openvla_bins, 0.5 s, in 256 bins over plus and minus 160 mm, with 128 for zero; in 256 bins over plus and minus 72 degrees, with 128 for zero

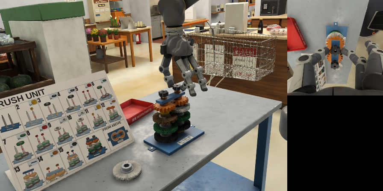R 122 -44 926, 9 93 35, 65 22 -73, 37, tips 0 -32 175, 30 98 175, 0 29 178, -30 98 175. Base. Camera 1306, -9 -93 -35

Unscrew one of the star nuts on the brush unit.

128 129 128 136 212 160 66 128 127 128 128 143 117 128 129 128 128 143 117 128 128 128
